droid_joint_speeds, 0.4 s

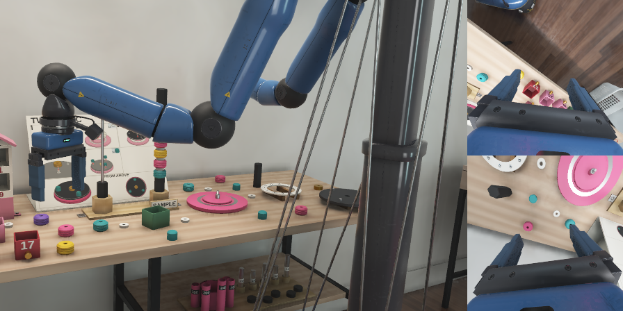R joints 18 26 78 0 -103 -17, 567 -368 957, 0 0 -100, 1 100 0, 94. L joints 33 15 95 0 -110 -33, 450 454 959, 0 0 -100, 0 100 0, 94. Torso joints 788. Base. Camera -376 1167 1273, 49 -85 -21, -86 -51 6

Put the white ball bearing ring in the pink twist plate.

[0.14, -0.50, 0.41, -0.01, 0.08, 0.10, 0.30, 0.00, 0.01, -0.03, 0.00, 0.01, 0.00, 0.00, 0.000, 0.001, 0.001, 0.000]
